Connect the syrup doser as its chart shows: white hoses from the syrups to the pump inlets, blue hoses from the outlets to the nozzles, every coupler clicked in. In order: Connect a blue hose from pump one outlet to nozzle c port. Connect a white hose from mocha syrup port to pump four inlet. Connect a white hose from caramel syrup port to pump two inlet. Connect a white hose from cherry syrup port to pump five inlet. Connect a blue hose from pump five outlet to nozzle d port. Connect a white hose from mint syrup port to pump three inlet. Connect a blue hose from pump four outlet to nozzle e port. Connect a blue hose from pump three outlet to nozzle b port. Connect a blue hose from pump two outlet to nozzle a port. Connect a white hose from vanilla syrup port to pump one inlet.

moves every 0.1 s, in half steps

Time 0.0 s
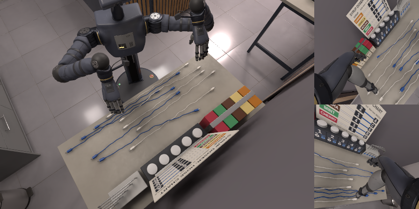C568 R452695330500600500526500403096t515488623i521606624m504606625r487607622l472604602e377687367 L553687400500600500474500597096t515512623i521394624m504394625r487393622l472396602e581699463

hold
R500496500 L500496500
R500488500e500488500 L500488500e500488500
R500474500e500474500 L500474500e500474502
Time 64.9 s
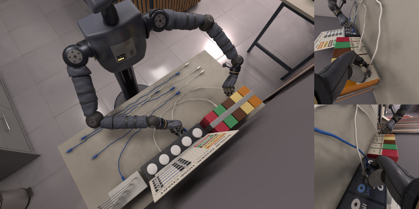C568 R535760300547567443578499563000t518536624i516559625m507544564r490543557l478541552e416716311 L625760366539571441583500555000t516462623i516439626m507455564r490457557l478459551e577690453

R511502473l500501499 L519502482
R510504476 L519502482
hold
hold
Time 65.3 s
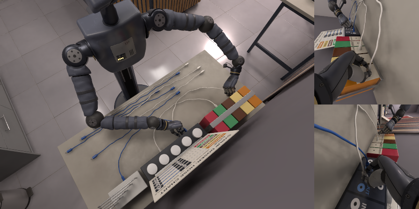C568 R535760299547567443577499563001t518536624i516559625m507545563r490543556l478542551e417715311 L626760366539571441584500555000t517462623i516439626m507455563r490457557l478459551e577690451

R504502489t500529486i505469484 L507502495500500498500t502472486i505532484r500500499
R502500498500500500500t500513495i502486495 L500500500t501488495i502514495
R500500498t500499500i500501500 L500500500500500500500t500501500i500499500r500500501
Rt500499500i499502500 Lt500501500i500498500r500500501
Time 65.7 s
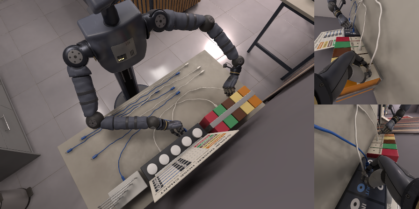C568 R535760300547568443577499563003t518535624i516560625m506545563r490543556l478542551e416715311 L626760366539571441584500554002t517464624i517438626m507455563r490457556l478459551e577689453

R498498498t500498500i500503500 L498498500t500502500i500497500
R495492505t500497500i500503500 L497492505t500503500i500497500
R488476510t499494500i500505500m500498503r500498503l501498502 L492476512500498500500t499507500i499495500m500501504r500502502l500500502
R481462516t498495500i499504500m500500504r500499503l500499502 L485460517500492500500i499498500m500502507r500502504l500501503
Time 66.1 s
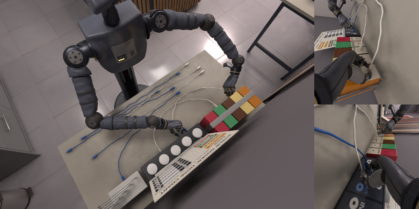C568 R534757300547568443578499563009t518531624i516565626m506545564r490543557l478541551e415715310 L625758366539571441584500555008t516468624i516434626m507456564r490458558l478459552e577687455

R479462516500502498500i499501500m500499506r500498506l500499504 L481460518502480498500m500501507r500503504l501502506
R478470512t498498500m500500503r500499504l500499503 L483468515501470496500t499502501m500500506r500501506
R476474513498504500500m500500502l501498504 L481474518499464496500m500499503l500500503
R470472512498508498500m500500502r500500502l501499503 L477472521499462496500m500500502r500499503l500500502
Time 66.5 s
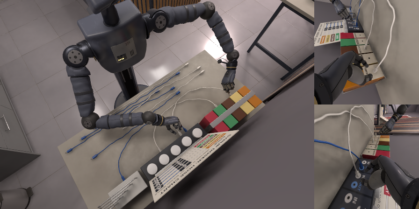C568 R529750304547567442579499562013t516527624i515566626m507544569r490541562l478539556e410716310 L622750371552570451571498571013t515473625i516433626m507457572r490460564l479461558e576675466

R460472514495510497500r500500502l501499503 L474470525501462496500m500500502
R454472515495512497500m500500502r500500502 L472472526499464496500r500500501
R462482513496512499500m500500502r500500502l500500502 L478480522499472496500l500500501
R473490507496510499500m500500502 L485490519502482498500
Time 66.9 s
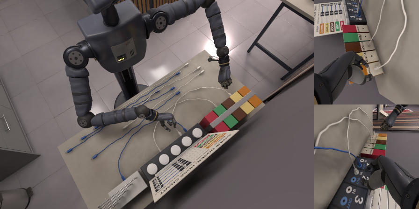C568 R520745306543564436583499555013t515527624i515566626m507544572r490541565l479538559e403720313 L617745377565568466550496586013t515473625i516433626m507457574r490460566l478461559e574663472

R481492506496508499500m500500502r500499501 L490492514502486498500
R481492506498508500500m500500502 L490494512500486498500
R477494506498508500500 L488494514500486498500
R465492509494512499500 L479490520500482498500e486500525
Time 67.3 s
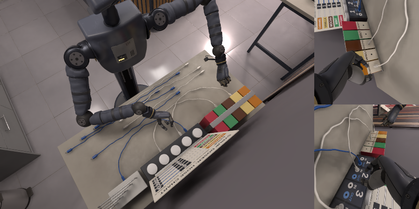C568 R516743307539563432587500550013t515527624i515566626m507544574r490540566l478539560e399722316 L615743380569568473541495591013t515473625i516433626m507457574r490460566l478461560e572661475

R446490514491518498500 L469488532499472496500
R432490517489526496500 L465488539499464496500
R424490518487532496500 L461490542501462496500
R424496516486536499500 L468494535501464496500
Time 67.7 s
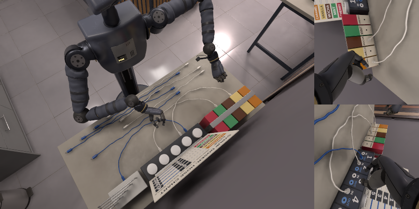C568 R502741310527556422594501534013t515527624i515566626m507544574r490540566l478539560e390729324 L608741389575566491517494598013t515473625i516433626m507457574r490460566l478461560e568660481

R425500514486538501500 L481498520501466496500
R429504511488538502500 L493504505501466496500
R433506511490538502500 L499508494502468498500
R435508510492538501500 L500508492502472498500
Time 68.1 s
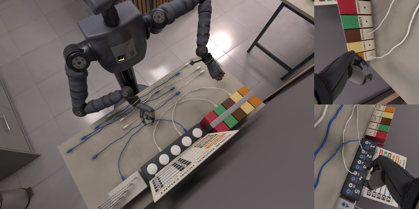C568 R485741313504549413600503507013t515527624i515566626m507544574r490540566l478539560e384735336 L606741392576564510492494599013t515473625i516433626m507457574r490460566l478461560e570663478

R437510510494538503500 L499508494501474496500
R441512509494540503500 L496510499501474496500
R445514508496540503500 L494512503501474496500
R446516506500540502500 L491514508502476498500
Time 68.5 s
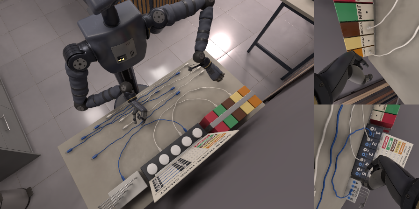C568 R471743314479547414597504478013t515527624i515566626m507544574r490540566l478539560e383740347 L605743392575562525473494596013t515473625i516433626m507457574r490460566l478461560e574668471

R450518503502538502500 L490516510502478498500
R452518503504538501500 L483518517502480498500
R456518504506538499500e512508532 L477518529500480498500
R460520503506538499500e514506532 L470518538499480496500
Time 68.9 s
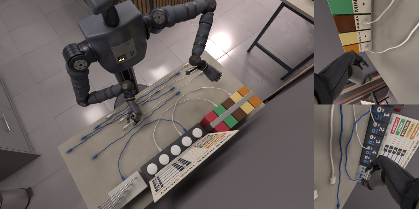C568 R459747316456550425587505452013t515527624i515566626m507544574r490540566l478539560e384742355 L601747396570561537458494590013t515473625i516433626m507457574r490460566l478461560e576671466

R464522501506538497500e515512550 L466522545501480496500
R467522500507538495500e520518574 L461524550502482498500
R471524499509538492500e525516579 L457526555502482500500
R476524500507532493500e524508554 L458526557502484498500
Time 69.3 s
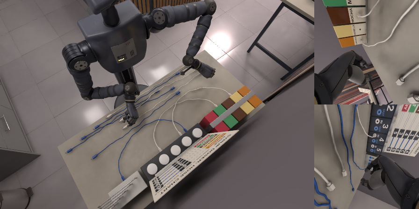C568 R451752316439556443570505429013t515527624i515566626m507544574r490540566l478539560e388745368 L593752408566559547446494584013t515473625i516433626m507457574r490460566l478461560e577673465

R482524499505526495500 L461526554500488498500
R487522498504518497500 L466522545500492500500
R493520497 L472520536
R498514498 L482514522502498500500
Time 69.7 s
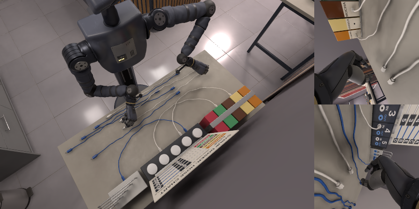C568 R448757316433559454560505420013t515527624i515566626m507544574r490540566l478539560e390746373 L585757418563559551440495580013t515473625i516433626m507457574r490460566l478461560e576675465

L492506510
hold
hold
R500522502 L502522500e507508482
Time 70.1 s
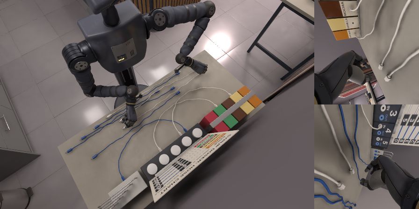C568 R448758316433559454560506420013t515527624i515566626m507544574r490540566l478539560e390745373 L584758419563558551440494580013t515473625i516433626m507457574r490460566l478461560e576676465

R499544504500502498500 L500544500498500500500
R499554504 L500552500
R500550502 L500552502
R500540502 L500540500
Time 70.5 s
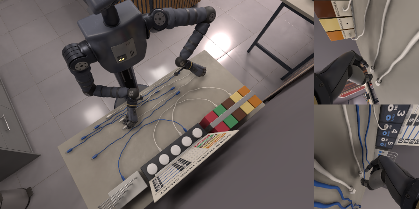C568 R448768317433559454560505420013t515527624i515566626m507544574r490540566l478539560e388745374 L585768419563559551440495580013t515473625i516433626m507457574r490460566l478461560e578681459

R500526500 L498524500
R498512500 L500510500
R498506500i500501500 L500506500
hold
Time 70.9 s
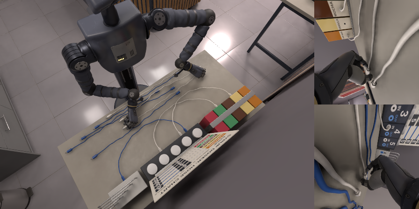C568 R448771317434559454560504420013t515527624i515566625m507544574r490540566l478539560e388745375 L585771419563559551440496580012t515473625i515434626m507457574r490460566l478461560e578683457

L500504500
Rt500503500i501496500 Lt500495500i501505500
Rt500504500 Lt500494500i501506500
R498504500i501495500 Lt500494500i501507500
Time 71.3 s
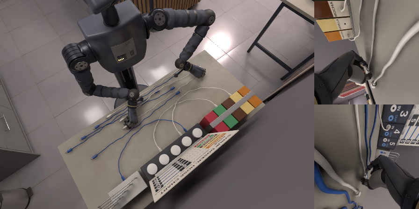C568 R448771317434559453560504420009t515530624i515565626m507544574r490540566l478539560e388745375 L585771419563559550440496580007t515468625i515436626m507457574r490460566l478461560e578684457

R498504500t500503500i501494500 Lt500497499i501506499
Rt500503501i501494500 Lt500491497i502512496m500500498r500500499l501500499
Rt500503500 Lt501486495i503517494m500500497r500500497l501500497
Rt500501500i501495499 Lt501484494i503520493m500500497
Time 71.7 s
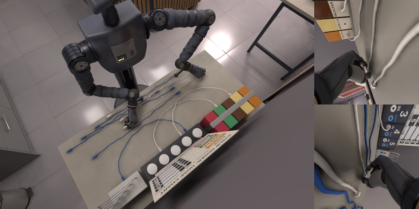C568 R448771317434559453560504420006t515533625i515563627m507544574r490540566l478539560e388745375 L585771419563559550440496580002t515465624i515438626m507456572r490460564l479461558e578684457

Rt500507498i502488497m500500499r500500499l501500499 Lt502483494i504520493m500500497r500500497l501500497
Rt501513496i503481494m500500497r500500497l501500497 Li504521493m500500497r500500497
Rt501515495i503480493 Lm500500497l500500498
R498504502m500500497r500500497l501500497 Lt501484494m500500497r500500497l500500498
